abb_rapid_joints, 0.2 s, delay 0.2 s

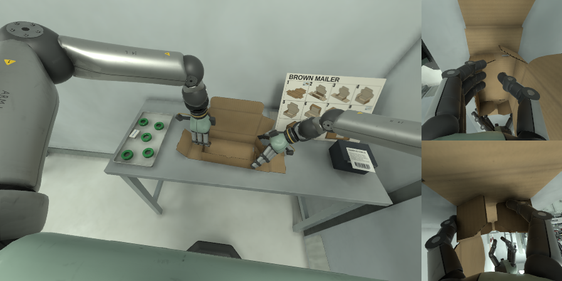R joints 88 48 -115 90 -31 31 -36, 561 -137 33, -1 70 -71, -100 4 5, 126, tips 0 -70 143, 23 35 147, 0 83 142, -23 94 136. L joints 105 24 -113 98 -65 8 -26, 554 81 99, 9 -10 -99, 98 -17 10, 20, tips 0 20 145, 23 -18 146, 0 -18 147, -23 -18 146. Torso joints 698. Base. Camera 130 8 618, 62 7 -78, 12 -99 0
T_ROB_R: MoveAbsJ [88.3,48.2,-115.1,90.1,-31.0,30.6,-35.6], vmax, fine, tool0;
T_ROB_R: g_MoveTo 126.1;
T_ROB_R: Set_thumb [0.0,-70.2,143.5];
T_ROB_R: Set_index [23.0,34.5,147.1];
T_ROB_R: Set_middle [0.0,83.4,142.2];
T_ROB_R: Set_ring [-23.0,93.5,136.1];
T_ROB_L: MoveAbsJ [105.1,24.1,-112.5,98.5,-65.1,7.8,-25.6], vmax, fine, tool0;
T_ROB_L: g_MoveTo 20.3;
T_ROB_L: Set_thumb [0.0,20.1,145.2];
T_ROB_L: Set_index [23.0,-18.1,146.4];
T_ROB_L: Set_middle [0.0,-17.9,146.7];
T_ROB_L: Set_ring [-23.0,-18.0,146.5];
Set_torso [697.7];
Set_base [0.0,0.0,0.0];

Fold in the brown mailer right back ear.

T_ROB_R: MoveAbsJ [87.7,48.6,-115.1,90.6,-30.1,29.5,-36.1], vmax, fine, tool0;
T_ROB_R: g_MoveTo 121.3;
T_ROB_R: Set_thumb [0.0,-60.8,146.0];
T_ROB_R: Set_index [23.0,32.0,147.5];
T_ROB_R: Set_middle [-0.5,74.1,146.3];
T_ROB_R: Set_ring [-23.0,90.4,138.3];
T_ROB_L: MoveAbsJ [105.7,29.0,-114.1,99.2,-64.6,8.3,-32.9], vmax, fine, tool0;
T_ROB_L: Set_thumb [0.0,20.5,145.3];
T_ROB_L: Set_index [23.0,-18.3,146.6];
T_ROB_L: Set_middle [0.0,-18.0,146.7];
T_ROB_L: Set_ring [-23.0,-17.5,146.7];
Set_base [0.1,0.0,0.0];
